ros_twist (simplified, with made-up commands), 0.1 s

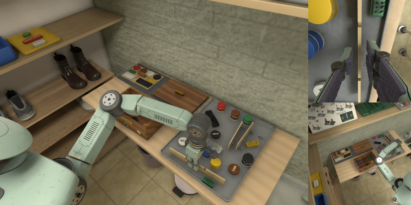R 557 -388 54, 0 0 -100, -97 23 0, 22. Base. Camera 87 -480 864, 64 35 -69, 41 -91 -8

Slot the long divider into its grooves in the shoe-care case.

twist: {linear: {x: 0.000, y: 0.000, z: 0.000}, angular: {x: 0.00, y: 0.00, z: 0.00}}
gripper: {position: 0.022}
cmd_vel: {linear: {x: 0.000, y: 0.000}, angular: {z: 0.00}}
